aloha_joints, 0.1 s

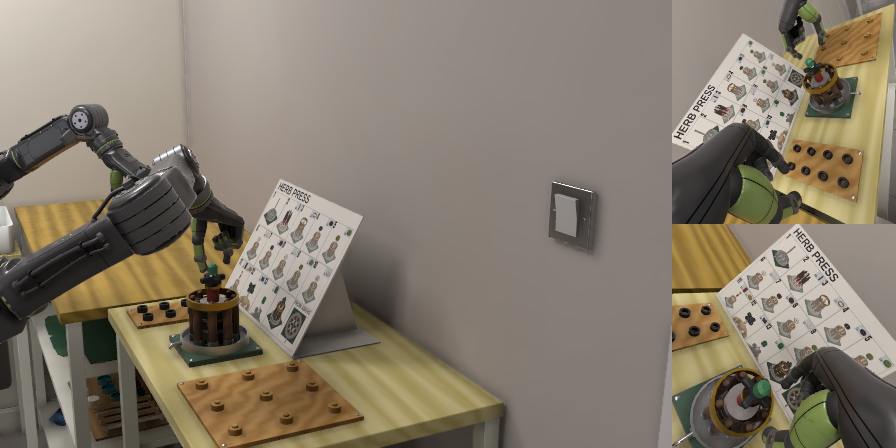R joints 127 36 -104 105 -86 64 -132, 482 -70 177, -1 0 -100, 92 40 -1, 30, tips 15 16 124, 15 78 125, 7 43 74, -10 40 65, -21 38 58. L joints 114 66 -79 104 113 -82 -5, 425 246 214, 0 -1 -100, -64 77 0, 12, tips 15 -28 124, 15 -66 126, 7 -43 74, -10 -40 66, -21 -39 60. Torso joints 290. Base. Camera -76 -1425 614, 50 83 -24, 86 -52 0
[1.983, 1.147, -1.372, 1.823, 1.971, -1.425, -0.081, 0.12, 0.015, -0.028, 0.124, 0.015, -0.066, 0.126, 0.007, -0.043, 0.074, -0.010, -0.040, 0.066, -0.021, -0.039, 0.060, 2.220, 0.622, -1.816, 1.837, -1.495, 1.123, -2.298, 0.31, 0.015, 0.016, 0.124, 0.015, 0.078, 0.125, 0.007, 0.043, 0.074, -0.010, 0.040, 0.065, -0.021, 0.038, 0.058, 0.290, 0.000, 0.000, 0.000]

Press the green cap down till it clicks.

[1.984, 1.147, -1.372, 1.823, 1.970, -1.425, -0.082, 0.12, 0.015, -0.028, 0.124, 0.015, -0.065, 0.126, 0.006, -0.043, 0.073, -0.010, -0.040, 0.066, -0.021, -0.039, 0.060, 2.245, 0.764, -1.843, 1.916, -1.493, 1.134, -2.349, 0.31, 0.015, 0.016, 0.124, 0.016, 0.078, 0.125, 0.007, 0.043, 0.073, -0.010, 0.040, 0.065, -0.021, 0.039, 0.059, 0.290, 0.000, 0.000, 0.000]
